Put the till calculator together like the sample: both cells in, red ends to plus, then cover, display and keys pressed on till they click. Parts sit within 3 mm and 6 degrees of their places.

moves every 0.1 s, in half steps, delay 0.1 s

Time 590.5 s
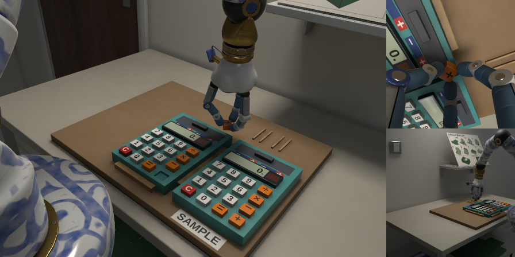C532 R520592402501600509600499504020t500482646i515509647m484509646e459481373

R413500414502434498500e481442426
R413502414504434498500
R415502411503434496500
R426504424503444496500
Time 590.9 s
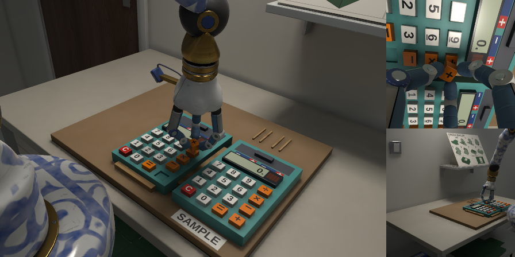C532 R501592383499599512586494551020t500482646i515509647m484509646e455466355

R447508446502460498500
R470514469500476500500
R489520489
R498518496
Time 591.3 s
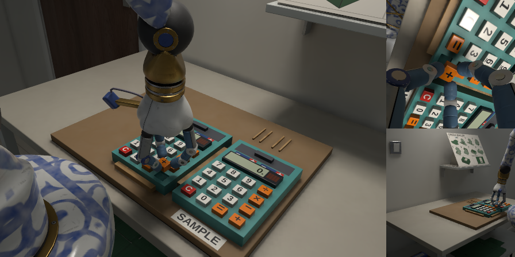C532 R490594371498599514565490575020t500482646i515509647m484509646e455461343

R500510500
hold
hold
R500500500500496500500
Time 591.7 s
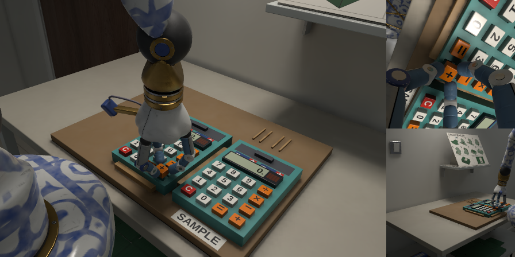C532 R489596370497599514565491576020t500482646i515509647m484509646e457462345

R500504498500492498500
R500506498
R502504500i492494495m508496496
R502502498498500500500
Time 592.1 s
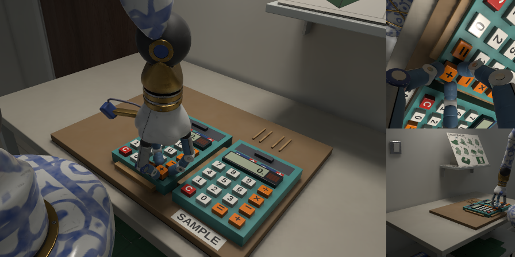C532 R489597370498599514562491578020t500482646i515509647m484509646e458462345

R500502498494500501500
R500504502488500501500
R500504504484500500500
R500502504
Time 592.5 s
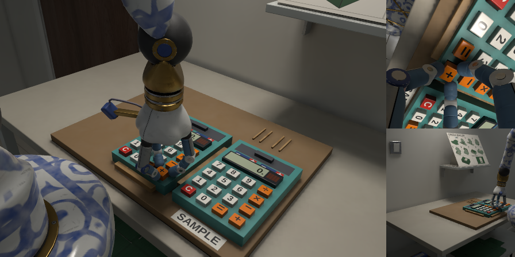C532 R489598370497600509562495578020t500482646i515509646m484509646e457463349

hold
hold
Rt500503499i496497499m504498499
R500502500t500499500i499500500m500499500
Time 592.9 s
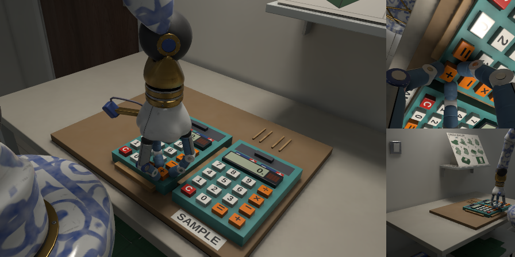C532 R489598370498600505562498578020t500482646i516509646m484509646e455464351

Ri501500500m499500500
Rt500499500i502501500m499501500
R500498500t500498500m498501500
R500494500i503501500m498501500
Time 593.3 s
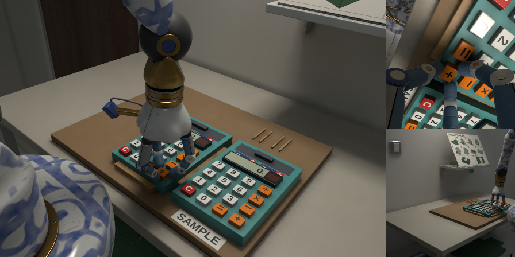C532 R489598370498600505562498578023t500481647i516510646m482510647e455464351

R500484500
R502476496498500500500t500499500m500501500
R506482479494500499500t500499500
R510496467492500497500
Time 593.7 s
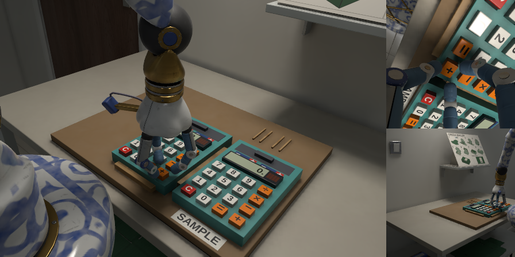C532 R489595370498600504562498578027t500479647i519511646m481511647e453463349

R507508473494500497500t500499500m499500500
R503518490
R500524498
R500520500i501501501
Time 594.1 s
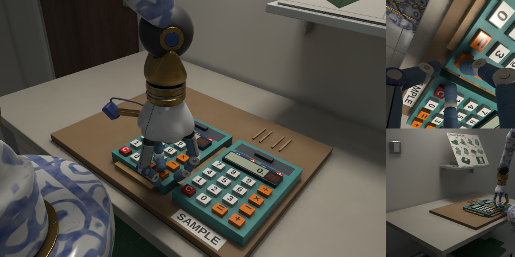C532 R491596365500600500562500578028t500478647i519510646m481511647e453463349

R502494498
R502470496i502502504
R500472498e474490483
Ri499500500
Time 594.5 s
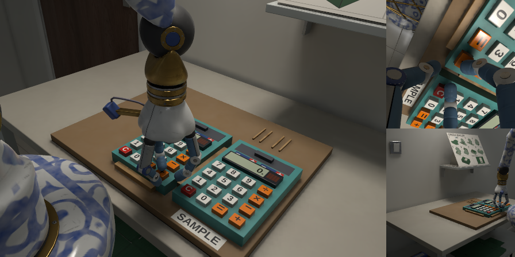C532 R491594365499600501562500579030t500477647i520511647m480511647e452462347

R500498502i499499499
hold
R500496498t500498500i502501500m498501500
R504478498t500492500i507504500m493504500
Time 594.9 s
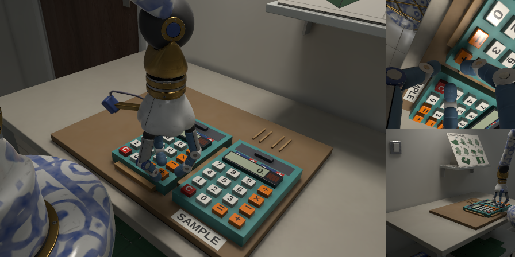C532 R491593365500600500562500579029t500477647i519511647m480511647e451462347

R511460493t500487500i512507500m489507500
R527458477
R548464462
R563472452
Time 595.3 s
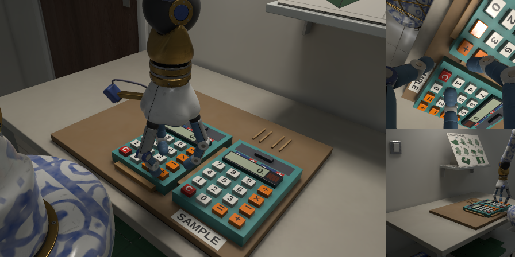C532 R494586362500600500562500579051t500466647i529517647m471517647e449459340

R565478450
R567480450
R563482452
R539490469
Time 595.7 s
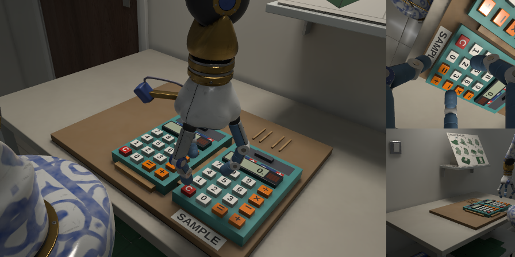C532 R508581352499600501562500579056t500464647i531518647m469518647e454459337

hold
hold
hold
hold
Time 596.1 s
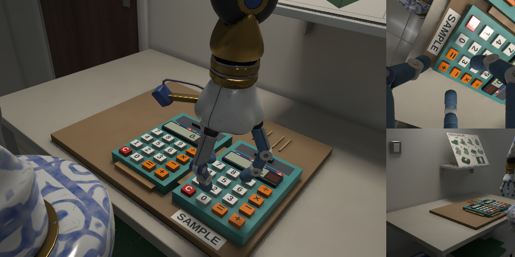C532 R513579348500600500562500579056t500464647i531518647m469518647e456459337

hold
hold
hold
hold
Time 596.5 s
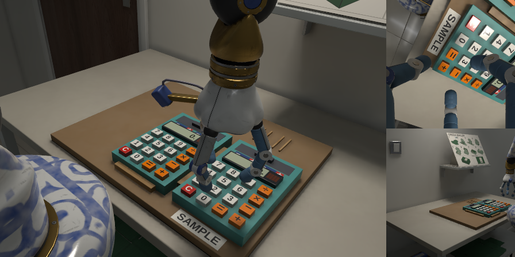C532 R513579348500600500562500579056t500464647i531518647m469518647e456459337

hold
hold
hold
hold
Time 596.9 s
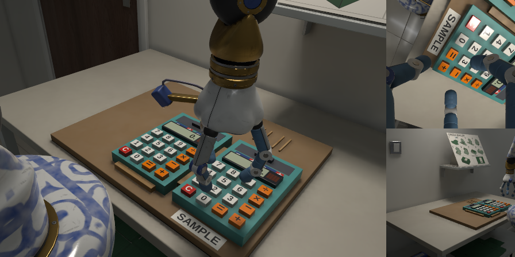C532 R513579348500600500562500579056t500464647i531518647m469518647e456459337

done
